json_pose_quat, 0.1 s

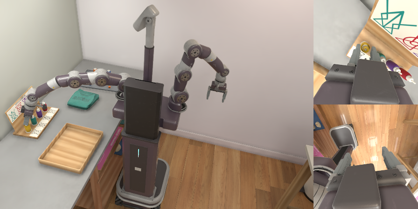R 168 -426 280, 0 0 -100, 0 -100 0, 94. L -263 763 108, -19 34 -92, 87 49 0, 32. Base. Camera -1285 -294 1316, 76 14 -63, 24 -97 7
{"right": {"position": [0.168, -0.426, 0.280], "rotation": [0.000, 1.000, 0.000, 0.000], "gripper": 0.094}, "left": {"position": [-0.263, 0.763, 0.108], "rotation": [0.169, -0.496, -0.846, -0.101], "gripper": 0.032}, "base": [0.000, 0.000, 0.000]}

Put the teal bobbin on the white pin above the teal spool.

{"left": {"position": [-0.260, 0.762, 0.113], "rotation": [0.171, -0.498, -0.844, -0.101]}}
